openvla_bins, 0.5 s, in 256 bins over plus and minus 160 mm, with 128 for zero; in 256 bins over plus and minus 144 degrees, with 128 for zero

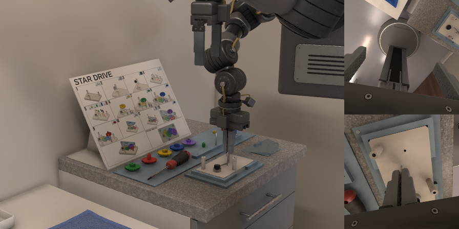R 170 104 1525, 1 96 28, 78 17 -60, 3. L 81 -133 1141, 0 96 29, 37 -27 89, 110. Camera 593, 0 -96 -29

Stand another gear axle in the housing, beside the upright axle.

128 132 129 128 128 128 31 128 128 128 128 128 128 255
